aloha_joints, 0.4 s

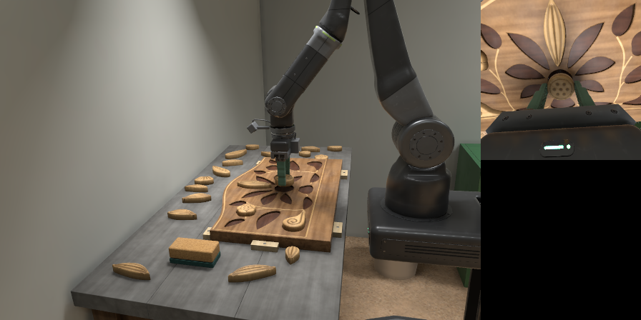R joints -4 28 114 0 38 5, 402 -40 859, 0 0 -100, -2 -100 0, 53. Torso joints 412. Base. Camera 213 954 1259, 29 -90 -32, -96 -28 -7
[-0.073, 0.481, 1.993, 0.000, 0.669, 0.089, 0.48, 0.412, 0.000, 0.000, 0.000]

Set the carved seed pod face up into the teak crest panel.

[-0.073, 0.508, 1.999, 0.000, 0.638, 0.080, 0.39, 0.412, 0.000, 0.000, 0.000]
